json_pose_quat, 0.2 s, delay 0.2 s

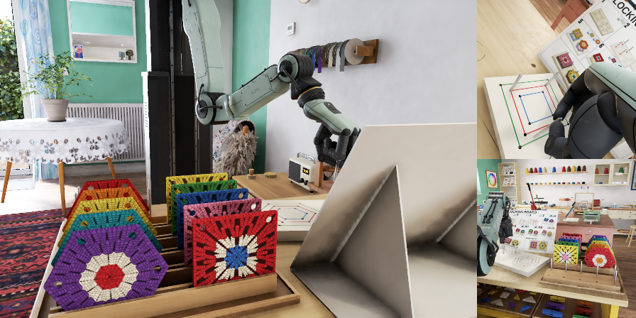R 587 140 121, -1 -1 -100, 96 27 -1, 0, tips 22 45 128, 25 67 131, 8 52 85, -13 49 76. Camera 1164 -453 304, -85 48 -20, 49 87 2
{"arm": {"position": [0.587, 0.140, 0.121], "rotation": [0.002, -0.606, -0.796, 0.006], "gripper": 0.000, "thumb": [0.022, 0.045, 0.128], "index": [0.025, 0.067, 0.131], "middle": [0.008, 0.052, 0.085], "ring": [-0.013, 0.049, 0.076]}}

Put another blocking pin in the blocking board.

{"arm": {"position": [0.595, 0.150, 0.109], "rotation": [-0.001, -0.599, -0.801, -0.001], "thumb": [0.023, 0.046, 0.128], "index": [0.025, 0.065, 0.130], "ring": [-0.013, 0.048, 0.076]}}
